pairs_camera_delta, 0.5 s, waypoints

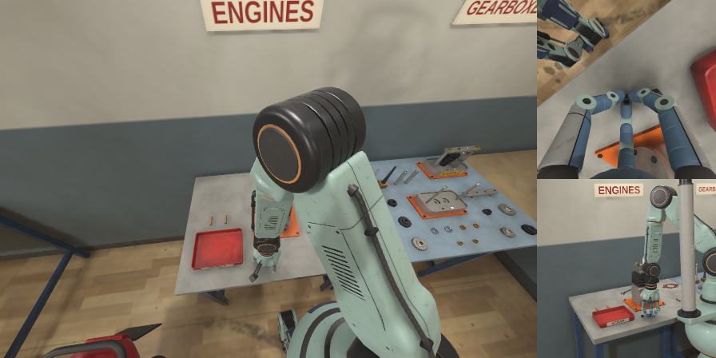R -6 316 687, -1 65 76, -54 -64 54, 8, tips 0 -11 146, 10 6 146, -12 6 146. Base. Head -8 50. Camera 744, 0 -64 -77

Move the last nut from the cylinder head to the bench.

position x=+0 y=+0 z=+1 rotation rx=+0.0 ry=+0.1 rz=-0.1 grip=+16 thumb thumb_x=+0 thumb_y=-8 thumb_z=+0 index index_x=+6 index_y=+5 index_z=-1 middle middle_x=-7 middle_y=+5 middle_z=-1 | base forward=+0 left=+0 turn_left=+0.0
